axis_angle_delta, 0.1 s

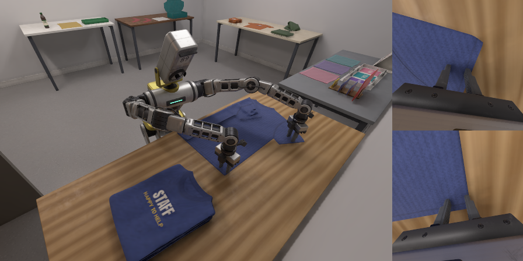R 520 50 815, 0 0 -100, 98 18 0, 33. L 538 520 816, 1 0 -100, 93 -36 1, 33. Base. Camera 925 -372 1540, -64 40 -65, 51 86 2

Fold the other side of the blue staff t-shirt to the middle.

right position: 0.0 0.0 0.0; gripper: 3.3
left position: 0.0 0.0 0.0
base: 0.0 0.0 0.0
